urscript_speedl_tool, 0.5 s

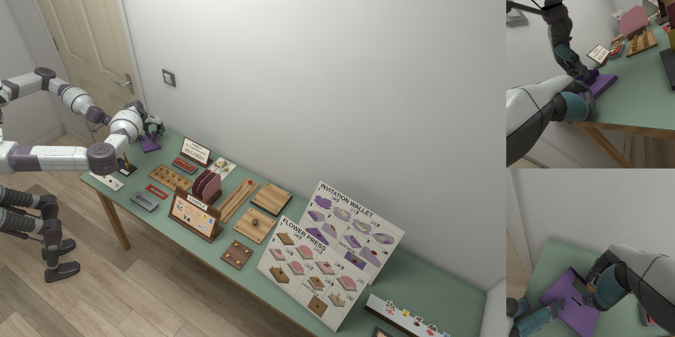R -548 1404 1568, -14 98 -11, 79 17 58, 27, tips 21 34 153, 30 81 155, 6 82 155. L -691 1463 1584, 31 95 0, -95 31 -4, 0, tips 44 -96 117, 40 -136 149, 8 -50 80. Base. Camera 1466, 3 73 68, 100 -4 0

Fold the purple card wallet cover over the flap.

speedl(in_tool([0.006, -0.044, -0.010, 0.04, 0.00, -0.01]), a=5) # right
rq_move(197) # right
set_thumb([0.000, 0.000, 0.000]) # right
set_index([-0.002, -0.002, -0.002]) # right
set_middle([0.000, 0.000, 0.000]) # right
speedl(in_tool([0.000, 0.000, 0.000, 0.00, 0.00, 0.00]), a=5) # left
rq_move(255) # left
set_thumb([0.000, 0.000, 0.000]) # left
set_index([0.000, 0.000, 0.000]) # left
set_middle([0.000, 0.000, 0.000]) # left
set_base([0.000, 0.000, 0.000])
